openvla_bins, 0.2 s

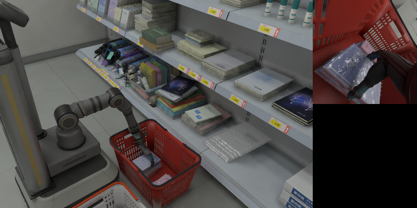R -58 351 1775, -3 86 50, 66 40 -64, 81, tips 13 -19 99, 18 95 101, 4 95 102. Base. Camera 1378, 0 -83 -56

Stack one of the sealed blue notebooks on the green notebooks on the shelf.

128 107 111 128 128 128 255 128 128 128 128 128 128 128 128 128 128 128 128
